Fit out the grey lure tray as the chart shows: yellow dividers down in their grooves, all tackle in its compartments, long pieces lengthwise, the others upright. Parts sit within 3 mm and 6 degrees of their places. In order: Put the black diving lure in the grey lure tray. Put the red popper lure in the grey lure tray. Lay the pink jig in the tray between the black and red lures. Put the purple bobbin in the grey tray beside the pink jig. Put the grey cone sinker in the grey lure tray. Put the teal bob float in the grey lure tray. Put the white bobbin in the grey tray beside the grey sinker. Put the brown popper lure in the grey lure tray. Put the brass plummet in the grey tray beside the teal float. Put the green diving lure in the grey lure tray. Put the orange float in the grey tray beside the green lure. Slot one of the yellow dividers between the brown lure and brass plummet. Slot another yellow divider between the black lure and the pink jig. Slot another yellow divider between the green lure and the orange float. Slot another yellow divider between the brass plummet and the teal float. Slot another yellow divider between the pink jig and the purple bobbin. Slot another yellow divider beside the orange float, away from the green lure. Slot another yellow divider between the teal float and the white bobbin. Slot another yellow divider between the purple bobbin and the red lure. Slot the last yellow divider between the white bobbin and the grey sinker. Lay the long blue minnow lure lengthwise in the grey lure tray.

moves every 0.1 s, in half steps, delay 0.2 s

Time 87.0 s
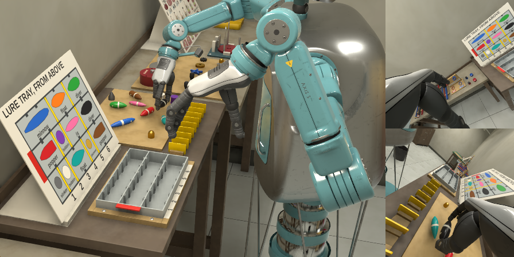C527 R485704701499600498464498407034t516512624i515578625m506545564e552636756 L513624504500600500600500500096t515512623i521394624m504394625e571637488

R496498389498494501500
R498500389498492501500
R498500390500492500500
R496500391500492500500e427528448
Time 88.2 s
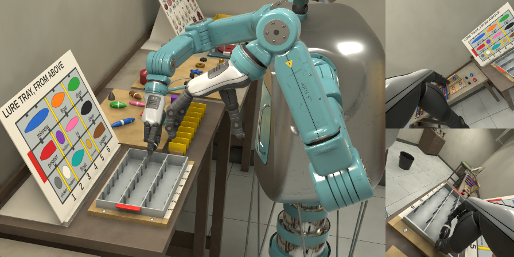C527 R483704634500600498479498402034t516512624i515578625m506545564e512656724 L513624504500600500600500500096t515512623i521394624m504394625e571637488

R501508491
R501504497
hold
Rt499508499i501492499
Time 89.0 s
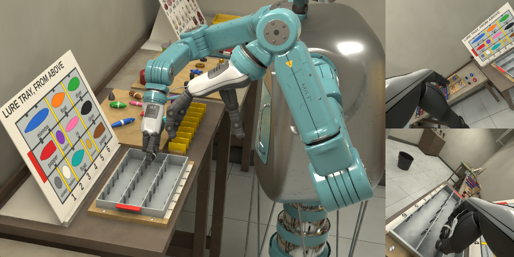C527 R483707625500600497479497402034t515512624i515578625m506545564e510659718 L513624504500600500600500500096t515512623i521394624m504394625e571637488

R503538503
R503542503
R503534501e503508497
R500522500503500501500
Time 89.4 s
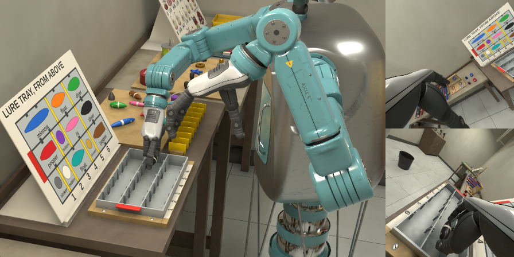C527 R483711626500600498479498402035t514511624i515578625m506545564e511661718 L513624504500600500600500500096t515512623i521394624m504394625e571637488

R500512500t502508500
hold
R500500500
hold
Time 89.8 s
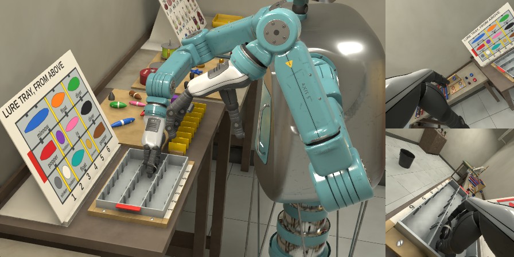C527 R483717626499600498480498402035t515511624i515578625m506545564e511662718 L513624504500600500600500500096t515512623i521394624m504394625e571637488

Rt500506500i501495500
Rt500502500i500498500
Rt500499500i500501500
Rt500499500i500501500
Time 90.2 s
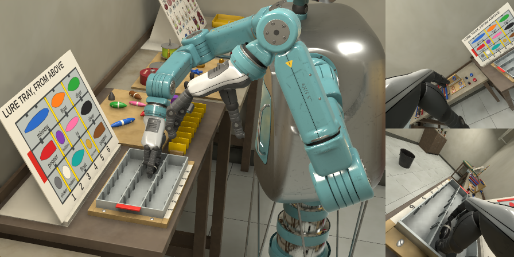C527 R483717626499600499479499402035t516511624i515578625m506545564e511662718 L513624504500600500600500500096t515512623i521394624m504394625e571637488

Rt500498500i500502500
Rt500497500i500502500
hold
Rt499500500i500503500m500499503
Rt500502500m500500506
R499496498512500497500t500502500m500500506
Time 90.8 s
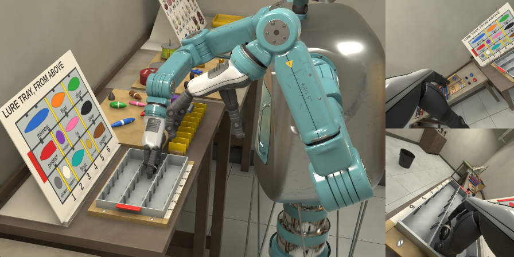C527 R483717626499600499479499402040t516508624i515581625m506545564e511662718 L513624504500600500600500500096t515512623i521394624m504394625e571637488

R498492494524500495500m500500506
R499490492530500494500m500499505
R499492492532500493500
R497490493532500493500
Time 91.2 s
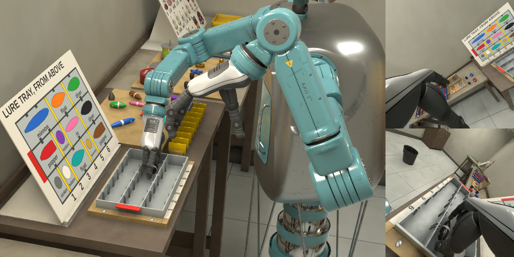C527 R483716626502600510480510403039t515509624i515583625m506544572e509661714 L513624504500600500600500500096t515512623i521394624m504394625e571637488

R497492493532500493500
R499492492532500493500
R499492492530500494500
R499496498518500497500
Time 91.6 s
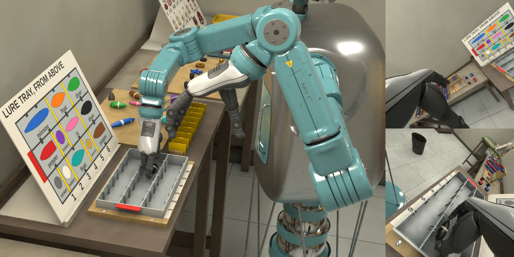C527 R483714625507594532481533408039t516509624i515583625m506543574e502656703 L513624504500600500600500500096t515512623i521394624m504394625e571637488

R500498506
R501500513
R503500512500500500500
R504500509
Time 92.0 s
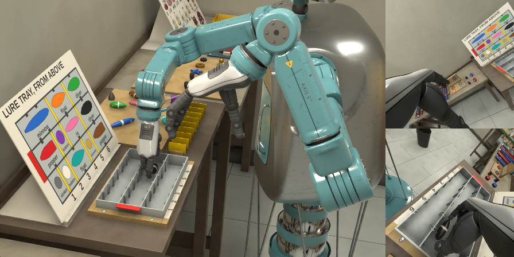C527 R483713625509590543482544412039t516509624i515583625m506543574e499653696 L513624503500600500600500500096t515512623i521394624m504394625e571637488

R501500508
R500500506
hold
hold
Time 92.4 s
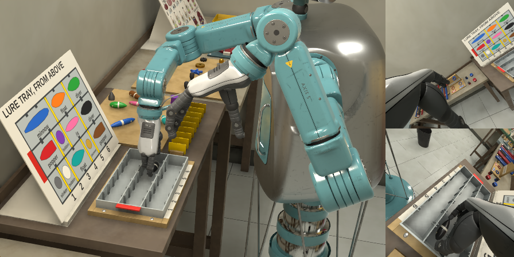C527 R484713628509590543482544412039t516509624i515583625m506543574e499653698 L513624504500600500600500500096t515512623i521394624m504394625e571637488

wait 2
R502500504
R501500508
R501500508
hold
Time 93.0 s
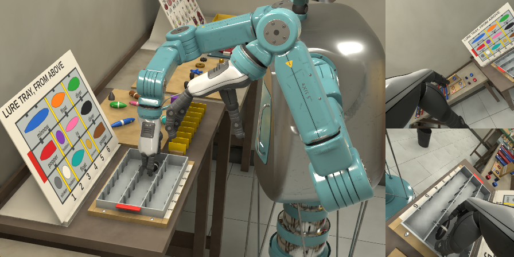C527 R484713628509590543482544412039t516509624i515583625m506543574e500653698 L513624504500600500600500500096t515512623i521394624m504394625e571637488

hold
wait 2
R499498498
R500496496
R500484496
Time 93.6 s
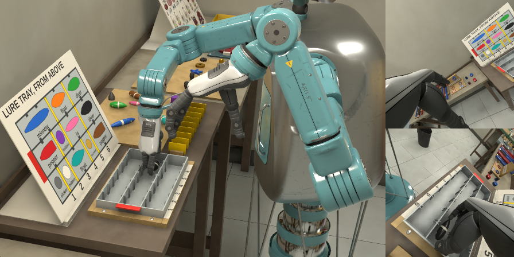C527 R484713629509590543482544412039t516509624i515583625m506543574e500653699 L513624504500600500600500500096t515512623i521394624m504394625e571637488

R498470501t500497500i500503500
R498454520500502500500t500495500i500506500
R495448545498504501500i500505500
R488462576492508501500e521476582
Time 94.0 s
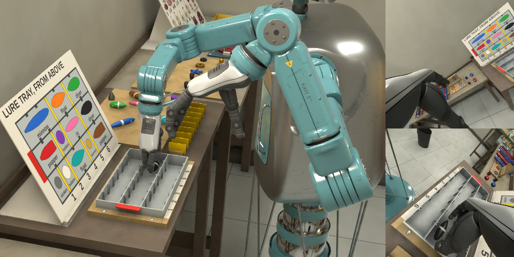C527 R484709629509590543482543412039t515509624i515584626m506543574e499652699 L513624504500600500600500500096t515512623i521394624m504394625e571637488

R485482601486512502500e541486611
R485494612483514505500e560494620
R486498614483516505500e573496615
R484498615483516505500e580490606
